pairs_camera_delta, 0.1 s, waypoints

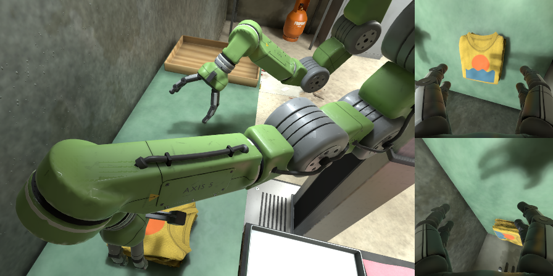R -52 -110 743, -63 66 41, 74 67 5, 120, tips 19 -68 147, 18 68 146, -18 68 147, -18 -68 147. L -121 158 443, -1 44 90, -16 89 -43, 126, tips 19 73 146, 18 -73 147, -18 -73 147, -18 73 147. Base. Camera 1455, 7 -65 -76

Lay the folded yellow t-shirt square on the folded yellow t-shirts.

done
